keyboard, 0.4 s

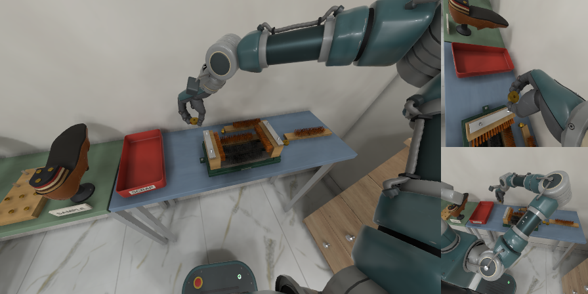R -86 302 383, 0 100 -1, -88 1 48, 22, tips 15 29 124, 24 64 125, 7 66 125, -10 43 56, -22 42 51. Base. Camera 1299, 0 75 66, 100 0 0

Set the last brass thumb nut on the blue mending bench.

> a15 f7 w16 e36 x15
